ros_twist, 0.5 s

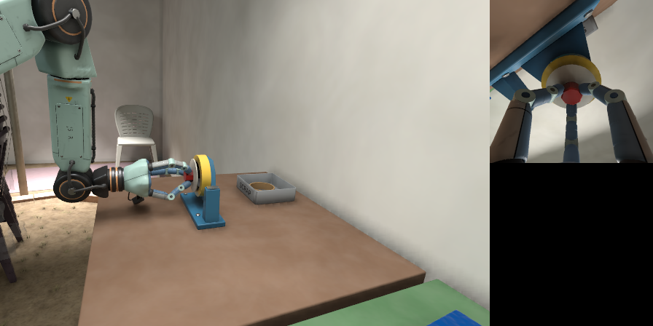R 461 272 96, 100 -7 0, 3 47 88, 26, tips 0 -21 146, 19 10 146, -17 10 146. Base. Camera 257 -418 327, 47 85 -25, 88 -46 8

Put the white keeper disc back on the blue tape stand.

twist: {linear: {x: 0.004, y: 0.000, z: -0.001}, angular: {x: 0.00, y: 0.00, z: 0.00}}
gripper: {position: 0.011}
thumb: {thumb_x: 0.000, thumb_y: 0.000, thumb_z: 0.000}
index: {index_x: 0.000, index_y: 0.000, index_z: 0.000}
middle: {middle_x: 0.000, middle_y: 0.000, middle_z: 0.000}
cmd_vel: {linear: {x: -0.001, y: 0.000}, angular: {z: 0.000}}
